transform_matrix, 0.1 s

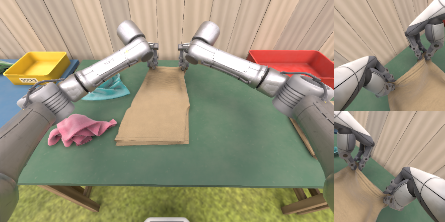R 806 -76 112, 6 12 -99, 97 21 8, 1, tips 16 36 134, 25 53 135, 7 55 136, -11 52 132. L 808 64 113, 5 -11 -99, -97 23 -7, 0, tips 17 -41 134, 27 -55 136, 5 -59 135, -12 -51 131. Base. Head 0 49. Camera 135 0 545, 66 0 -75, 0 -100 0
right matrix: -0.217 0.975 0.055 0.806 0.971 0.210 0.116 -0.076 0.101 0.079 -0.992 0.112; gripper: 0.001; thumb: 0.016 0.036 0.134; index: 0.025 0.053 0.135; middle: 0.007 0.055 0.136; ring: -0.011 0.052 0.132
left matrix: -0.234 -0.971 0.050 0.808 -0.967 0.227 -0.114 0.064 0.100 -0.075 -0.992 0.113; gripper: 0.000; thumb: 0.017 -0.041 0.134; index: 0.027 -0.055 0.136; middle: 0.005 -0.059 0.135; ring: -0.012 -0.051 0.131
base: 0.000 0.000 0.000
head: 0.000 0.849

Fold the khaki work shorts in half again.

right matrix: -0.216 0.975 0.053 0.806 0.971 0.210 0.113 -0.078 0.099 0.076 -0.992 0.112; gripper: 0.000; thumb: 0.020 0.068 0.120; index: 0.020 0.034 0.126; middle: 0.006 0.043 0.130; ring: -0.011 0.052 0.131
left matrix: -0.233 -0.971 0.049 0.809 -0.968 0.226 -0.112 0.066 0.098 -0.074 -0.992 0.113; thumb: 0.021 -0.072 0.119; index: 0.020 -0.035 0.127; middle: 0.005 -0.049 0.130
head: 0.002 0.850
